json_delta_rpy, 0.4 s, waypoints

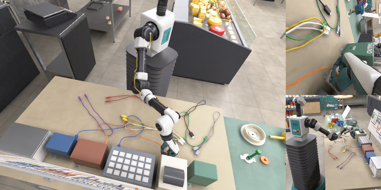R 555 -557 38, 5 -53 -85, 83 49 -26, 0, tips 17 39 106, 19 54 108, 6 45 63, -10 43 56, -22 42 51. Base. Camera 619 -913 910, -40 52 -75, 75 66 7

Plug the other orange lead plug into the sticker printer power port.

{"arm": {"position": {"x": -1.5, "y": 1.9, "z": 5.2}, "rotation": {"roll": 0.5, "pitch": -0.6, "yaw": 2.2}, "thumb": {"thumb_x": 0.4, "thumb_y": -3.0, "thumb_z": -0.5}, "index": {"index_x": -0.5, "index_y": 4.0, "index_z": -1.5}, "middle": {"middle_x": 0.0, "middle_y": -2.0, "middle_z": 6.2}, "ring": {"ring_x": 0.0, "ring_y": -2.1, "ring_z": 6.6}, "little": {"little_x": 1.0, "little_y": -2.5, "little_z": 5.1}}, "base": {"forward": -0.2, "left": 0.4, "turn_left": 0.0}}
